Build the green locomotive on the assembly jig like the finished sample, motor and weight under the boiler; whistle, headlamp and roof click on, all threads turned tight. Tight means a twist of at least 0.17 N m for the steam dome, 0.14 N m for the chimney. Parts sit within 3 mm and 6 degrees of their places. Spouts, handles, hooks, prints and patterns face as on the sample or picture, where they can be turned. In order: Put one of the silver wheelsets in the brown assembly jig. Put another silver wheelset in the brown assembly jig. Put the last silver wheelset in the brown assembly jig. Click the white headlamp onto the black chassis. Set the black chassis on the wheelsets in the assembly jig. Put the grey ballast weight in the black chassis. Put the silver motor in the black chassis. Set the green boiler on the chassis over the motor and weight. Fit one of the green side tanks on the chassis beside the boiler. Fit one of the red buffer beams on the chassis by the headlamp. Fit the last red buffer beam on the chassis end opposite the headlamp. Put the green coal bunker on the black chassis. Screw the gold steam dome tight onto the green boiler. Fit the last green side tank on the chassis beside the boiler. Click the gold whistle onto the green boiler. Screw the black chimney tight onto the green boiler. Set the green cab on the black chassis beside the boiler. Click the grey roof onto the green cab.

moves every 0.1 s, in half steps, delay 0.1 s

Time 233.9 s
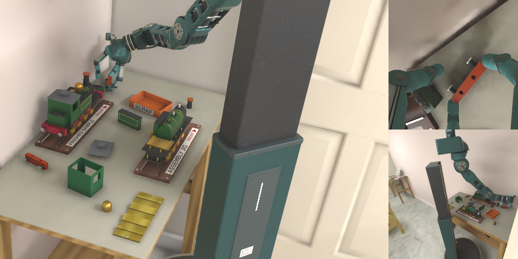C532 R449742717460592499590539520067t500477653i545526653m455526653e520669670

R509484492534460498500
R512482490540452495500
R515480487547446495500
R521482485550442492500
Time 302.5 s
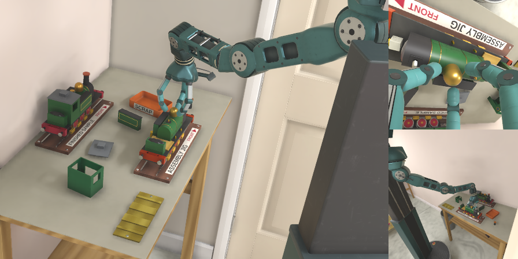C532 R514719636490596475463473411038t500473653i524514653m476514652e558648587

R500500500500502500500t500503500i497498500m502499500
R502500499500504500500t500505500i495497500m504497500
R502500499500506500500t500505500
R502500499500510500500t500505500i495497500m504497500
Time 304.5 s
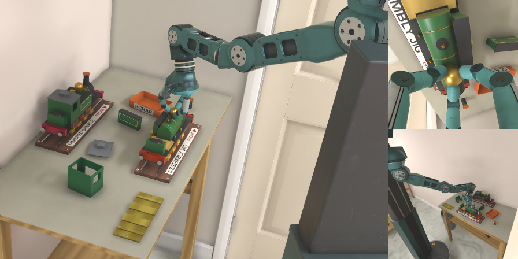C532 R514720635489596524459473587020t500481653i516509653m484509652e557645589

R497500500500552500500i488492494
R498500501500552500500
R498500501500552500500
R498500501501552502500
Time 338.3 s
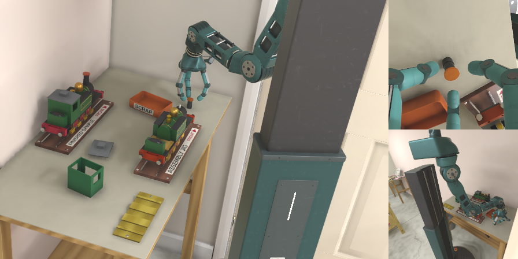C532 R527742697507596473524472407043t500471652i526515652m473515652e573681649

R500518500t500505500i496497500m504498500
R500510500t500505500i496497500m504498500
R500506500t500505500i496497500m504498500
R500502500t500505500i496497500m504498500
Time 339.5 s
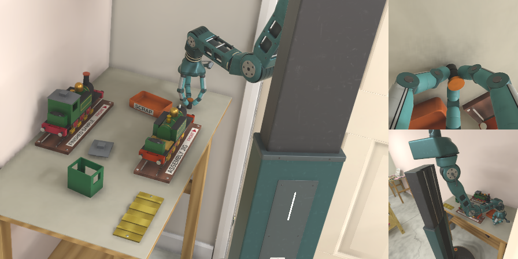C532 R527745697506596473524473407016t500485653i514508653m486508653e573681649

Rt500509496i488493494m508495495
Rt500510496m508495495
Ri489493494m508495495
Rt500508496
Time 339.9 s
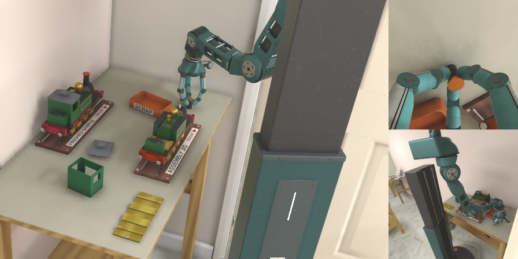C532 R527745697506596473524473407013t500487653i513508653m486508652e573681649

Ri489493494
hold
hold
R498490501502498499500
R497476503504498499500
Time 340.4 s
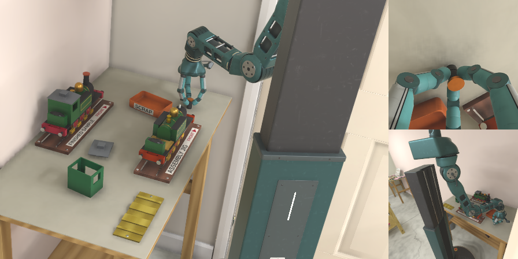C532 R527745697507596473524473407013t500487652i513508653m486508652e573681648

R494462508506498501500
R493452511507498499500
R488438517507498499500
R485428520507498499500
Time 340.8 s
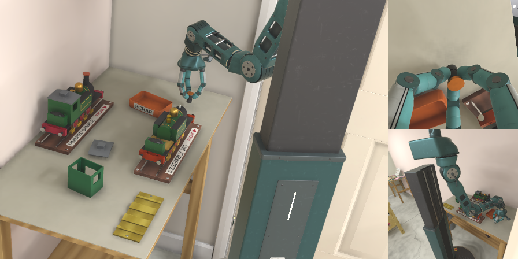C532 R526736699507597478525477406013t500487652i513508653m486508652e572681649

R484424521
R485426520498502501500i489492493
R487432519496504501500t500509496i487491493m510494495
R490440516493504501500t500510495i486491492m511493494
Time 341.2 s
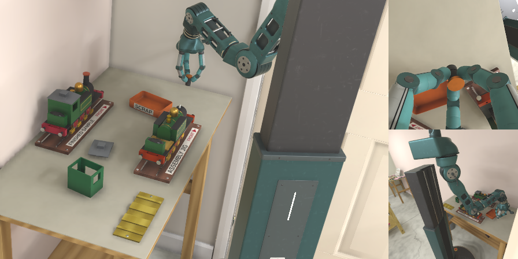C532 R523721704507598480525479405013t500487652i513507653m486508652e567678654

R493450514492502499500i488492493m510494495
R495458512492502499500t500508496i490493494m508495496
R496470508i490493494
R497478505497502500500i490493494
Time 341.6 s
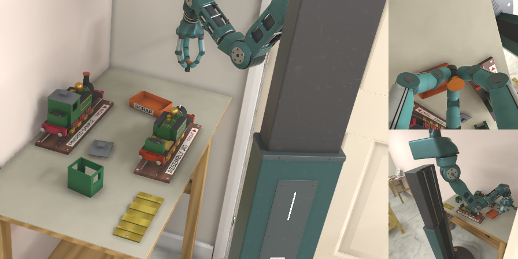C532 R521711706506596475523474406013t500487652i513507653m486508652e563674659

R498488501497500500500i490493494
Ri490492494
Ri490492494
Ri490492494
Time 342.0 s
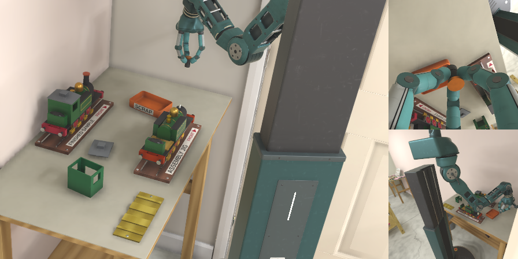C532 R521709706506596473523472407013t500487652i513507653m486508652e563674661

Ri490492494
Ri490492494 B494500500
Ri490492494 B485500500
Ri490492494 B473500500
Ri490492494 B462500500
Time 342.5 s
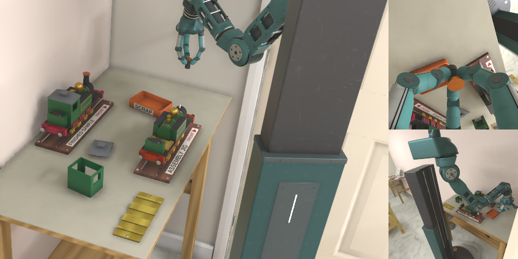C532 R522710702507596473523472407013t500487652i513507653m486508652e564674655

Ri490492494 B452500500
Ri490492494 B444500500
Ri490492494 B438500500
Ri490492494 B433500500
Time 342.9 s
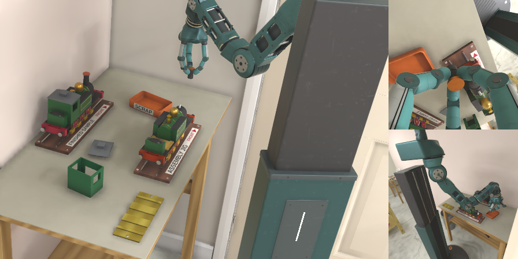C532 R525709679507596473523472407013t500487652i513507653m486508652e567674633

Ri490492494 B431500500
Ri490492494 B430500500
Ri490492494 B431500500
Ri490492494 B433500500
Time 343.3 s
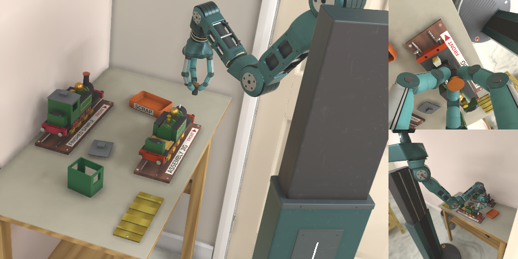C532 R530709647507596473523472407013t500487652i513507653m486508652e571674605

Ri490492494 B439500500
Ri490492494 B445500500
Ri490492494 B454500500
Ri490492494 B463500500
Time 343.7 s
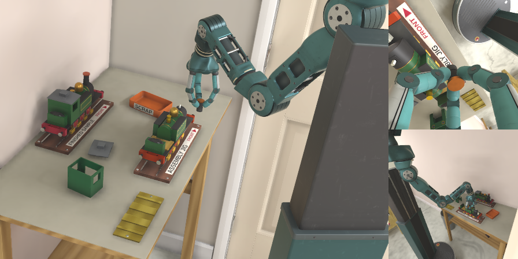C532 R533709627506596473523473407013t500487652i513507653m486508652e575674582

Ri490492494 B474500500
Ri490492494 B485500500
Ri490492494
Ri490492494
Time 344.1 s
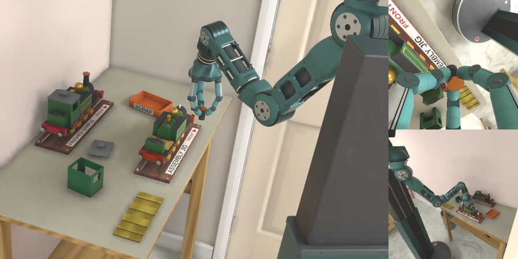C532 R534709620506596473523473407013t500487652i513507653m486508652e576674574

Ri490492494
Ri490492494
Ri490492494
Ri490492494
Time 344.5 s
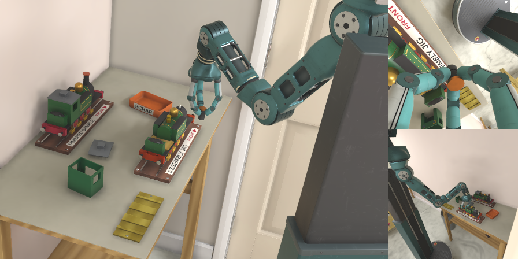C532 R534709621507596473523472407013t500487652i513507653m486508652e576674575

Ri490491494m508496496
Ri490491494
Ri490491494
Ri490491494
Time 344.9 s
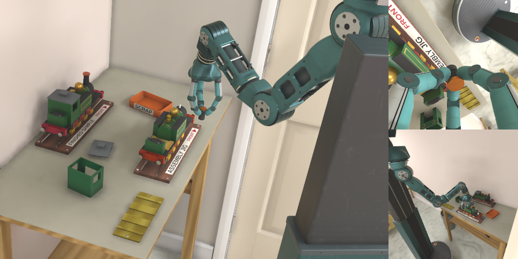C532 R534709621507596473523472407013t500487652i513507653m486508652e576674575

Ri490491494
R495498507503498500500i490491494
R488498517506496501500i490491494
R481498531506494501500i490491494
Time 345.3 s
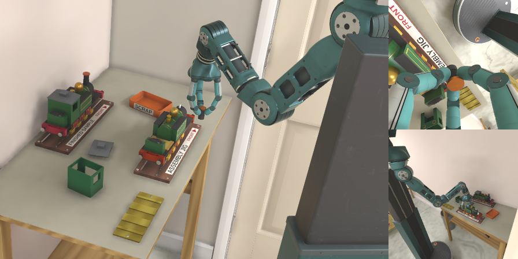C532 R533709622507597475524474407013t500487652i513507653m486508652e575673575

R473498543508492501500i490491494
R466496556510490500500i490491494
R460496564510488500500i490491494
R458498568507488499500i489491494
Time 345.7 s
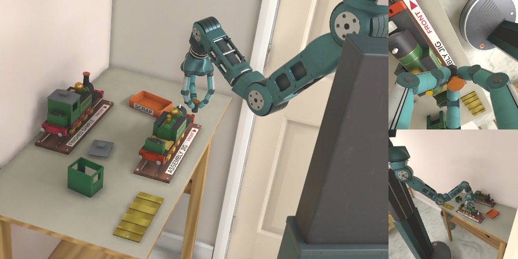C532 R527709633509598481531479407013t500487652i513507653m486508652e570668581

R459500567504488499500t501510495i488490493m510494495
R466504559500490500500t501511495i487489492m511494494
R473506548498492501500t501511494i487489491m512493493
R481510534497494500500t501511494i487489491
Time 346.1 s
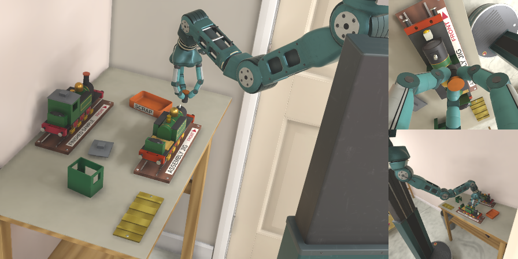C532 R520710645511598482537479410012t500487652i513507653m486508652e563657591

R488512523497494500500t501511495i487489492
R492514512t501511495i487489492
R497514505500498500500t501509495i489490493m509495495
R498510501t501508496i491491494m507496497
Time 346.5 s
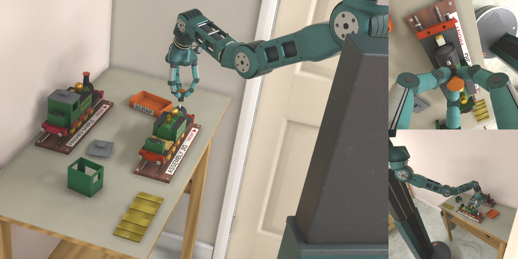C532 R518712649512597480540477411012t500487652i513507653m486508652e561652594

Rt501508496i490491494
R500500500t501508496i490491494
Rt501508496i490491494
Rt501508496i490491494
R502504499500500503500t501508496i490491494
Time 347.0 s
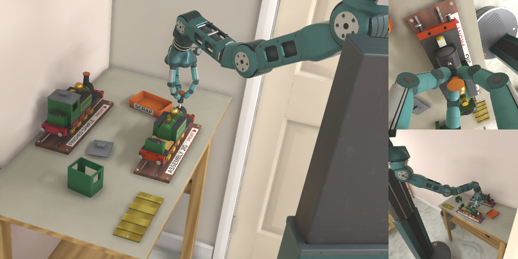C532 R518713649512597481540477411013t500487652i513507653m486508652e561652594

R502508499501500504500t501508496i490491494
R502512499501500504500t501508496i490491494
R500510500t501508496i490491494
R500510500t501508496i490491494
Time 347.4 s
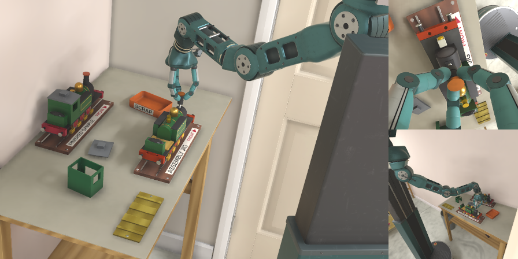C532 R518715648510598481540479411013t500487652i513507653m486508652e562653593

R500510500t501508496i490491494
R500510500t501508496i490491494
R500508500t501508496i490491494
R500504500t501508496i490491494
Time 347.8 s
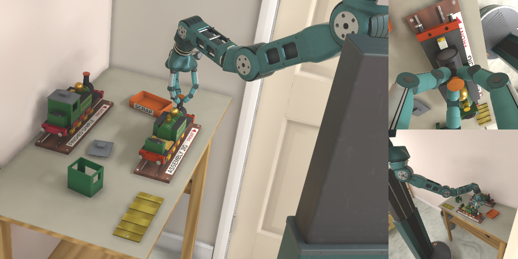C532 R518717648510598481540479411013t500487652i513507653m486508652e562653593

Rt501508496i490491494
Rt501508496i490491494
Rt501508496i490491494
R500500500500502500500t501508496i490491494
R501500502499518498500t501508496i490491494m508496496
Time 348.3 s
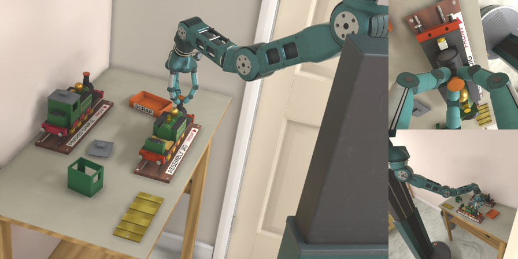C532 R518717648509598481539479410013t500487652i513507653m486508652e562653593

R503502500497538500500t501508496i490491494
R504502502494570499500t501508496i490491494
R507502502493598501500t501508496i490491494
R507502499491614502500t501509496i489490493m509495495
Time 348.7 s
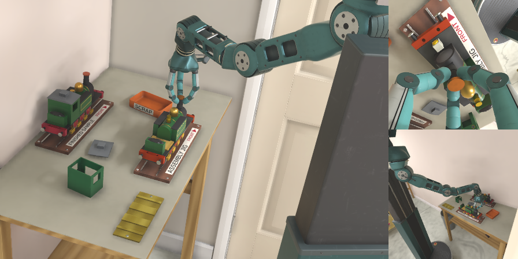C532 R518717648499597475497475403013t500487652i513507653m486508652e560650596

R509502498494616502500t501510495i488489492m511494494
R507502496497616503500t501511495i487489491m513493493
R508500494498616501500t501511495i487489492
R505500493498618501500t501510495i487489491
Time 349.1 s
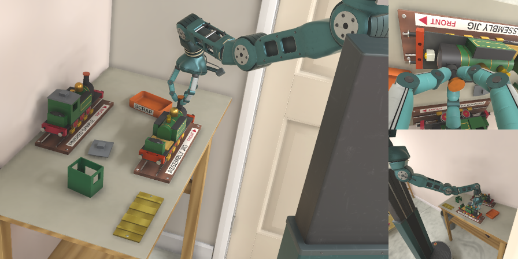C532 R519717648478596483427472437012t500488652i513507652m486508652e560648597

R504502492497618500500t501510495i487489492
R501500492497616500500t501510495i487489492
R501500492499616498500t501510495i487489492
R498500491500616500500t501510495i487489492
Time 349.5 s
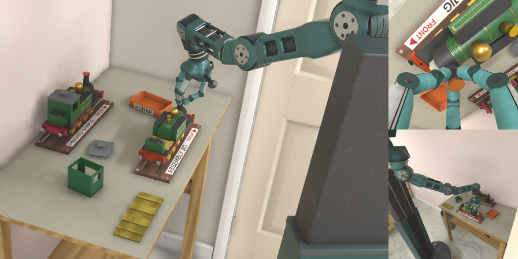C532 R519717647472596504405472512012t500488652i513507652m486508652e560648597

R498500491500616500500t501510495i487489491
R496500493498616501500i487489492
R495500494498616501500i487489492
R493500495498616501500i487489492
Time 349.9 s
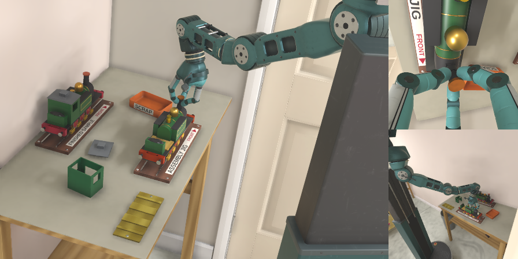C532 R518717647484596523445472578012t500488652i513507652m486508652e560647597

R493500498498616501500i487489492
R493500498498618501500t501510496i486489492
R493500501501618502500t501510496i487489492
R493500501501618502500t501509496i486489492m513493493
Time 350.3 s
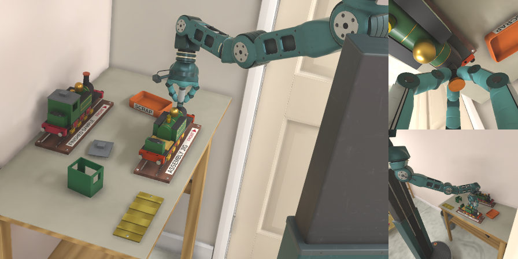C532 R518717647506596527520472594012t500488652i513508653m486508652e559647597

R493500504501618502500t501509495i486488491m513493493
R494502505501618502500t501509495i486489491m513493493
R495500507501618502500t501509495i486489491m513493493
R498500507501616502500t501509495i487489491m513494493
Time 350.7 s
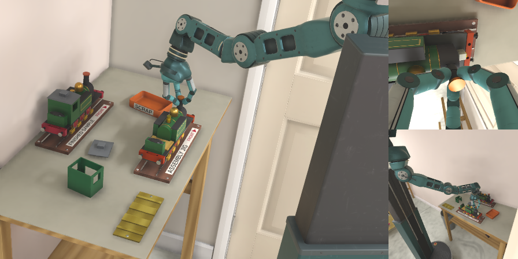C532 R517717647524596513583472548012t500488652i513508653m486508652e559646598

R498500507501616502500t501510495i486489491m513494493
R501500507501618502500t501510495i486489491m513494493
R501500507503616500500t501510496i487489492m513494493
R502500506503594500500t501510496i487489492m513494493
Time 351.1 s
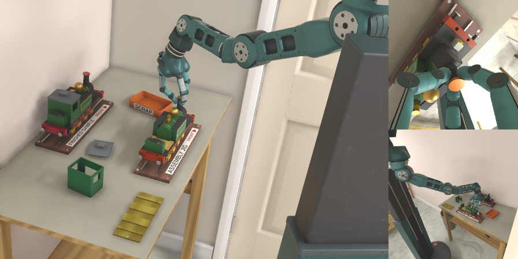C532 R517717648526596491592472472012t500487652i513508653m486508652e560647598

R501500504503566500500t501510495i487489491m513494493
R500500503503534500500t501510495i487489492m513494493
R501500502502512499500t501510495i487489492m513494493
R500500500502502499500t501509495i487489492m513494493
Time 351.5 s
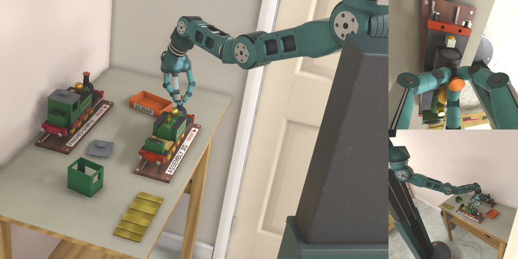C532 R517717648522596484579472445012t500488652i513508653m486508652e560647597

Rt501510495i487489492m513494493
Rt501510495i487489491m513494493
Rt501508497i489491494m510495495
Rt500503499i496496498m504498498
R500500500502494499500t500499500i501500500m499500500
R500502500502480499500
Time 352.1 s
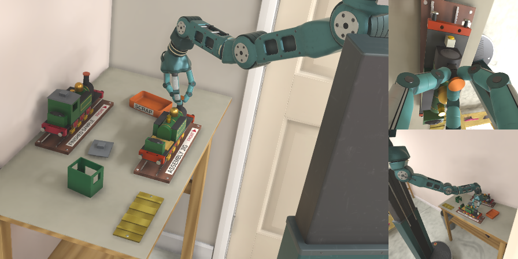C532 R517717648522596484579472445014t500487652i514508653m486508652e560647597

R502502499501460502500t500498500i501501500m498501500
R500500497501428502500t500498500i502501500m498501500
R502500496500400500500t500494500i504502500m495503500
R502498496502386499500t500492499i505503499
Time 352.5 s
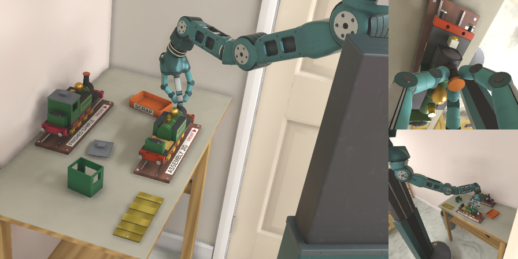C532 R517718648527596493593473477019t500484652i516509653m484509652e560648597

R502498496500384500500t500494500m497501500
R502498496500384500500
R503498497500384500500i501500500
R503500497500384500500
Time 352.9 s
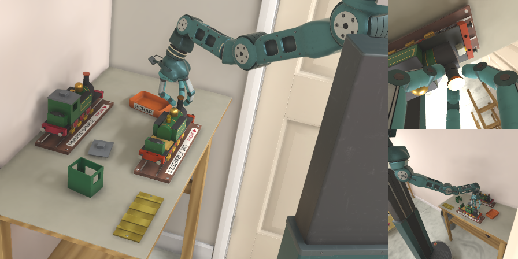C532 R518717647523596516580472553029t500477652i520512652m480511652e560648597

R504500499500384500500
R504498499500384500500
R504498499500384500500
R504500499499384498500
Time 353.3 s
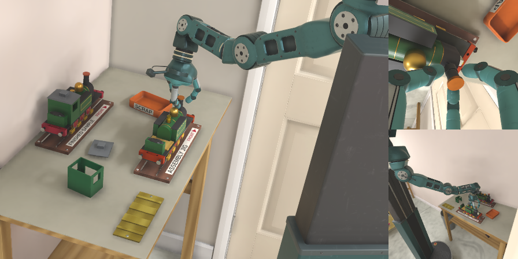C532 R518717647504596528515472595029t500477652i520512652m480511652e560647597

R504500502499384498500
R503498503500384500500
R501500502500384500500
R501500502500382500500
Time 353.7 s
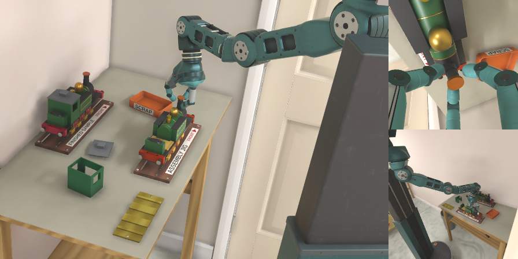C532 R518717647482596522440472575029t500477652i520512652m480511652e560646598

R501500502500382500500
R503500503502384499500
R500500503502384499500
R498500504502382499500
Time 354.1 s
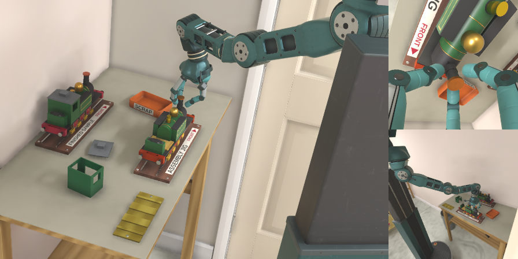C532 R519717648472596502404472506029t500477652i520512652m480511652e559647598

R497500503500384500500
R497500503500384500500
R497500503502384499500
R497500503502384499500
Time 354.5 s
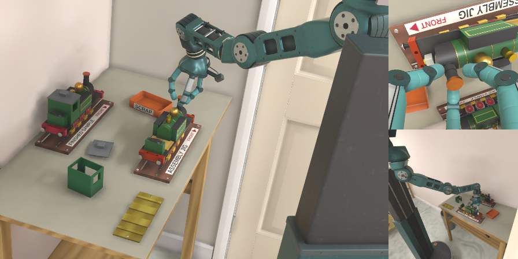C532 R518717648480596480431472433029t500477652i520512652m480511652e559647597

R497500500500384500500
R497500500501382502500
R497500500501386502500
R497500500500408500500
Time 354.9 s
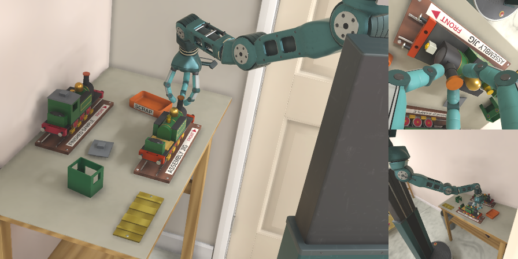C532 R518717648501596472503472404029t500477652i520512652m480511652e560649596

R498500501500436500500
R500500500501466502500
hold
R502500499500498500500
